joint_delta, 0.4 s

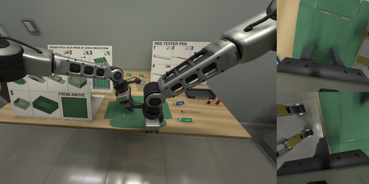R joints 118 12 -131 117 105 -49 0, 334 -47 18, -1 0 -100, 100 0 -1, 0. L joints 103 21 -123 87 118 -49 -38, 481 39 18, 0 -31 -95, -100 0 0, 53. Torso joints 380. Base. Head 0 40. Camera 125 0 413, 77 0 -64, 0 -100 0

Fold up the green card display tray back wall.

R473509506476486487487501 L482494497486496507487500 T498 B500500500
